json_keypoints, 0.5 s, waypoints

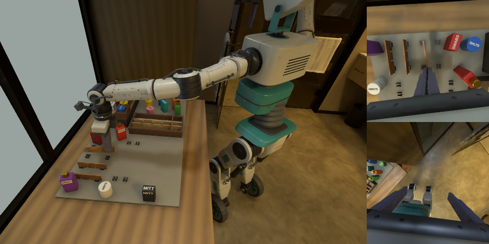R 362 -86 442, 0 0 -100, 0 -100 0, 128. L 169 793 60, 3 5 -100, 86 -51 0, 3. Base. Camera -470 880 664, 64 -47 -61, -55 -83 6
{"right": {"points": [362.2, -85.5, 562.3, 362.0, -11.6, 442.2, 362.0, -159.6, 442.4]}, "left": {"points": [165.5, 787.5, 179.7, 178.6, 787.4, 59.9, 158.5, 799.2, 59.9]}, "base": [0.0, 0.0, 0.000]}

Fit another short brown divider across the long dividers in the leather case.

{"right": {"points": [362.4, -87.1, 561.9, 362.3, -13.0, 442.0, 362.3, -161.0, 441.9]}, "left": {"points": [206.4, 656.1, 209.7, 215.6, 666.8, 90.1, 195.6, 665.4, 90.1]}, "base": [0.0, -0.2, 0.000]}
